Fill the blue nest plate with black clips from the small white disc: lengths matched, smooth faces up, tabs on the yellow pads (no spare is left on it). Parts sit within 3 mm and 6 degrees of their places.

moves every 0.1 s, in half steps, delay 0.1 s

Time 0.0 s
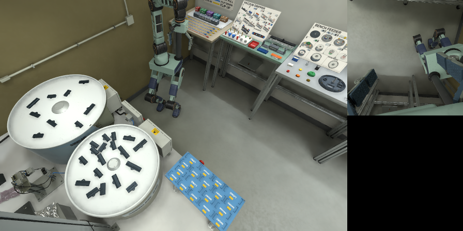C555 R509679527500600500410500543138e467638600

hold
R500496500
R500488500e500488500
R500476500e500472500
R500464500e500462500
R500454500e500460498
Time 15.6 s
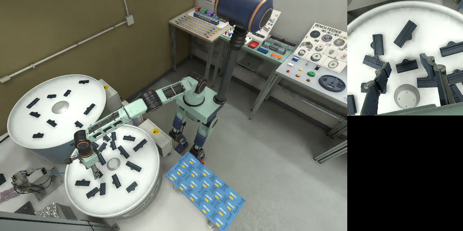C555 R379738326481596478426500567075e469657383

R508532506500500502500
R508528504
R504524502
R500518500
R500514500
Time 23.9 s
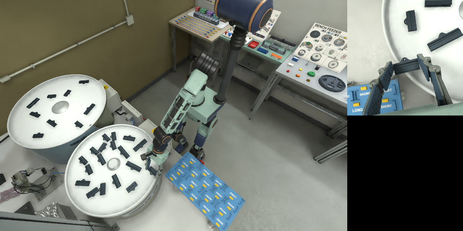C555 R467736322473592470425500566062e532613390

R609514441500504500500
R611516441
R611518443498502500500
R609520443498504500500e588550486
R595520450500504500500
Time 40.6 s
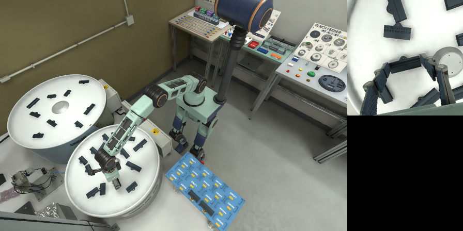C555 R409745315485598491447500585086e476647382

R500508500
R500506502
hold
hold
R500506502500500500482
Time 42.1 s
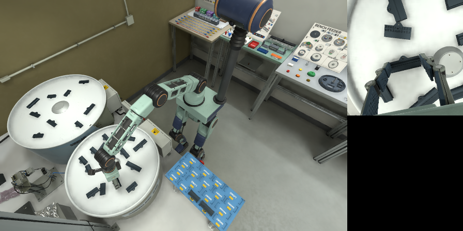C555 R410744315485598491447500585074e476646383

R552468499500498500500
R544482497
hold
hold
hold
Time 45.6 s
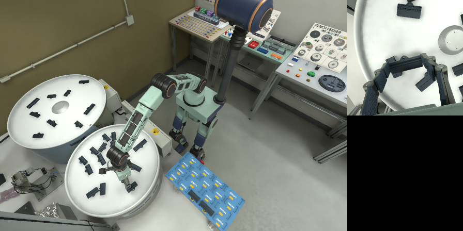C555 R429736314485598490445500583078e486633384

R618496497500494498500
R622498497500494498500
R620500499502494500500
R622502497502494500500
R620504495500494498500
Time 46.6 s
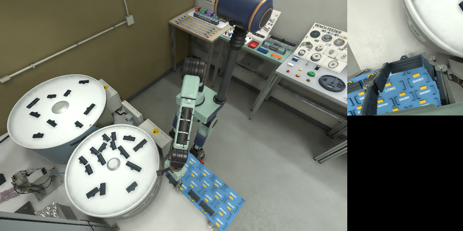C555 R494738312486598489436499576078e518616388

R618514497500492498500
R618516495
R616518497500494500500
R602518497500494498500
R584520498500494498500
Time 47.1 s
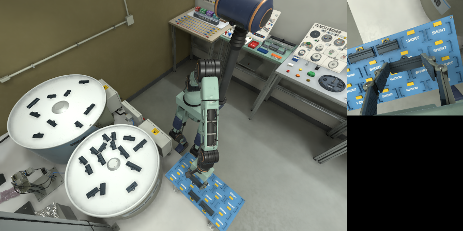C555 R526742311487598488431500573078e532616387

R564520498
R548520499
R530516499500498500500
R514514500
hold
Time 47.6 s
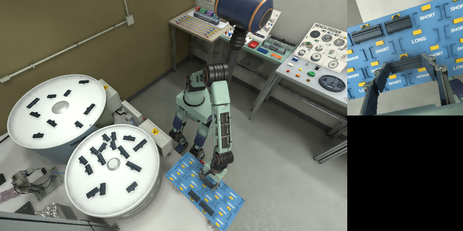C555 R540747311487598488429500571078e540619383

hold
R500500500
hold
R500502500
R500510500
R500518500
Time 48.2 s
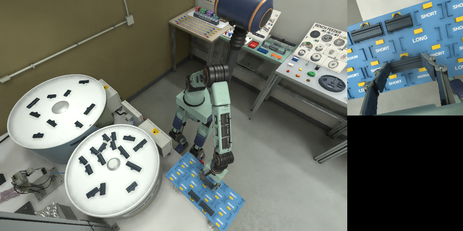C555 R540748310488598488429500571078e540619383

R500518500
R500514502
R500510500
R500508500
hold
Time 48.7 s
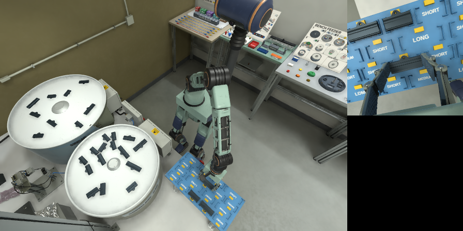C555 R540752311488598488429500571078e541621381

hold
R498500500500500500514
R498500500500500500503
hold
R500494500
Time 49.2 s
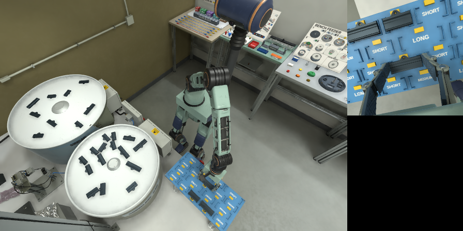C555 R540752311488598488429500571082e541621381

R500484500
R496474502500498500500
R488468502502496500500
R466470509504490498500
R438474518506482496500
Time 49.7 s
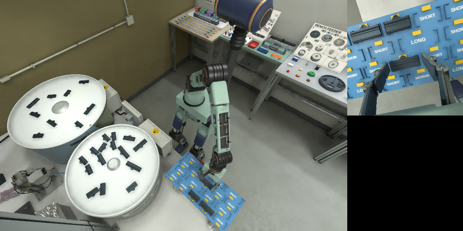C555 R538746311488599488428500569082e539619384

R409480526508476494500
R395482529508470492500
R385484531510466492500
R385484531512466494500
R385488531512466496500
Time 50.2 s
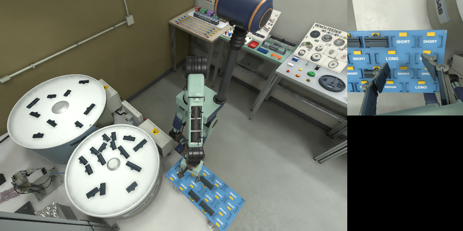C555 R511741319496600493412500548082e521614389

R383488533512466496500
R383490533512466496500
R381490533512466498500
R383490531512466498500
R383492533512466500500
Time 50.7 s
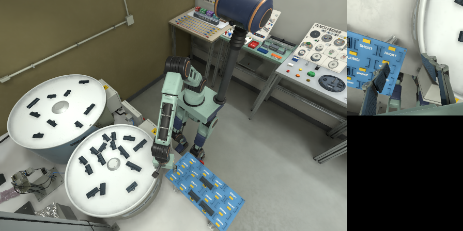C555 R479738328501600504402500517082e502616393

R383492533512466502500
R383492533512466502500
R383492531512466502500
R381494531512466502500
R381494533512466504500
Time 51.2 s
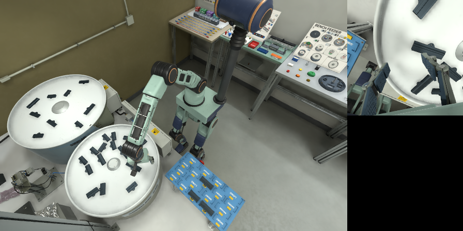C555 R447735337498599515401501485082e488623394

R383496533512466506500
R383494531510466506500
R383496531510466506500
R383496533510466508500
R383498531510466508500
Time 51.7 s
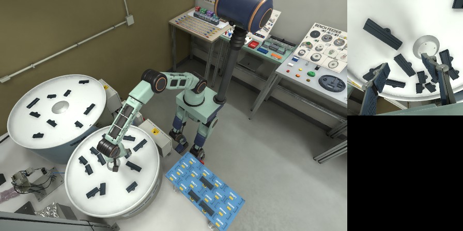C555 R412734347488596524412501452082e474636393

R379498531510466508500
R381500531510466510500
R391502529508468510500
R405502524506472510500
R422504518504478508500
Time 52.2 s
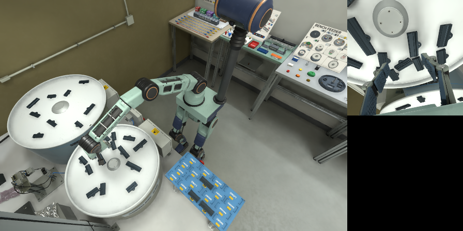C555 R384734355476593527429501430082e465647394

R438506514502482506500
R458508509502488506500
R474510505502492504500
R488508502
R496504500500498502500
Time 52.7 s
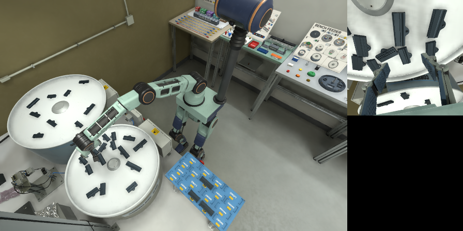C555 R372736358469592526438501421082e460656395

hold
hold
R492510506500500500467
R482520512
R478526517
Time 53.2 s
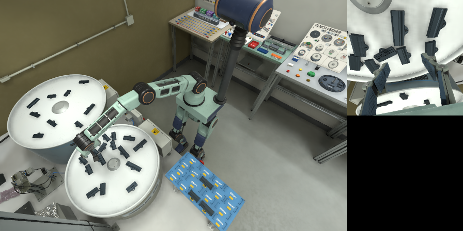C555 R370737359468591525439501421078e460655395

R480524514
R484524510498500500500
R488522508
R494522504
R498518502
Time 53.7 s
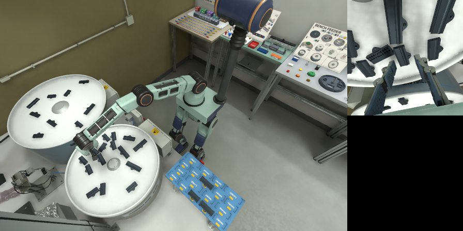C555 R366744362468592525439500421049e457662396

R500512500
R500508500
hold
hold
hold
R500500500500500500483
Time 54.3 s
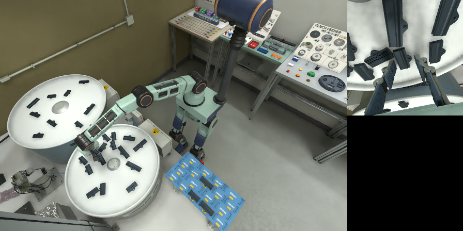C555 R366746362468592525439500421049e457662396

hold
hold
hold
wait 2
R500498500500500500494
R500490500
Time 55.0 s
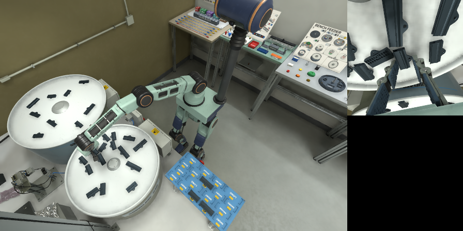C555 R366746362468592525438500421037e457662396

R502480500
R506468498
R516462494
R542464483500502500500
R571468472
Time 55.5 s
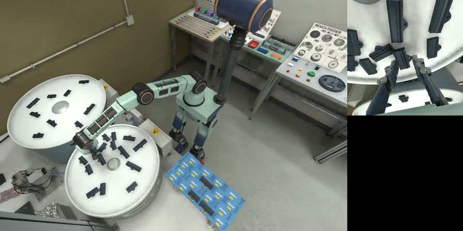C555 R370738360468592525438499421037e460654396

R597474464502502500500
R613480457502504500500e550432491
R617486455500504498500e550442489
R619490455500504498500e552452485
R621492455e554460481
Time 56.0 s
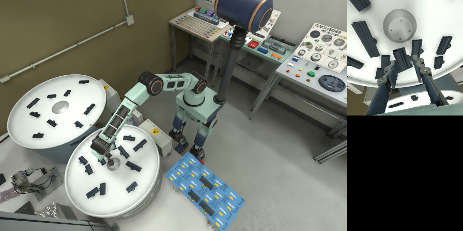C555 R396733350468591525437499423037e471638394

R621494453502504498500
R619496453
R621500453500504498500
R621500455500504498500
R621502455
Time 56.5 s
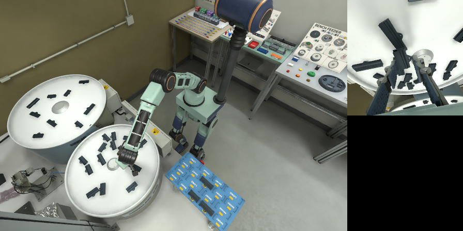C555 R429732337469591526434499425037e486629389

R617502455502504498500
R617504453
R619508453500504500500
R619510455
R619512455500502498500
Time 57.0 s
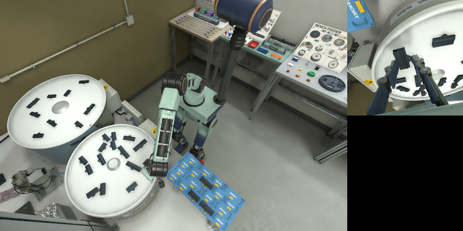C555 R461733325469591528432500427037e499628381

R617514455500504498500
R615516455
R613520455500502500500
R603524459500502500500
R587528468
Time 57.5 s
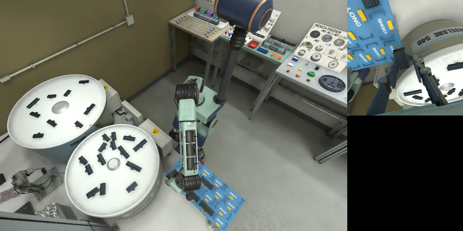C555 R493738312470591529430500428037e512634372

R563528476500502498500
R546528483
R528526489
R514522494498500500500
hold
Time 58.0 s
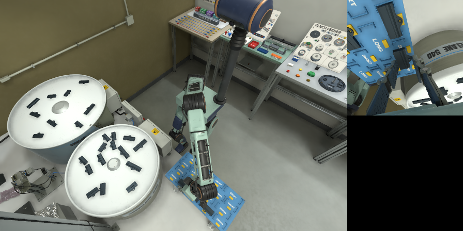C555 R507745307471591530429501429037e519642365

hold
hold
R500500500
R500502500
R500510500
R498518500
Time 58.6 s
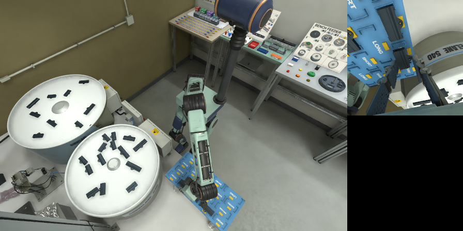C555 R507746307471591529429500429037e519642365

R498520500498500500500
R500518500
R500512500
R500510502
hold
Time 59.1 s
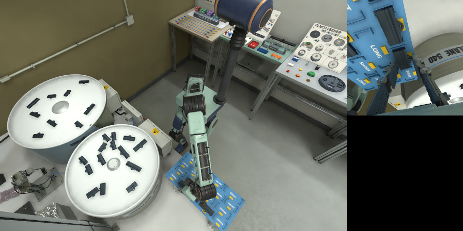C555 R506751307471592528429499429037e519644364

hold
hold
R502500498500500500515
R502500498500500500503
R500496500
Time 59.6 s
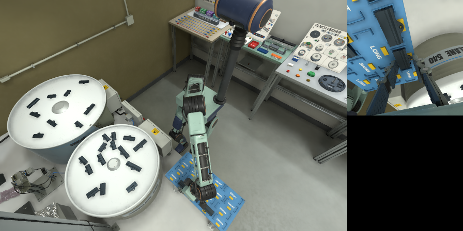C555 R507751307471592528429499429042e519644364

R500486502
R496474500500498500500
R490466500500496500500
R470466499500490502500
R442472499502480502500
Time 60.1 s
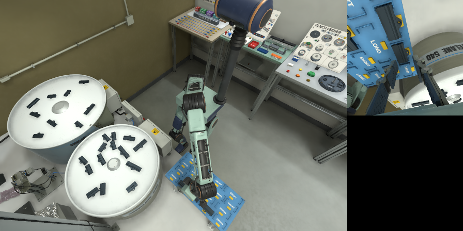C555 R504745307470591527432499427040e518640366

R412476498502470502500
R392478497502464502500
R382480497502460502500
R378482497502458502500
R378484497500458504500
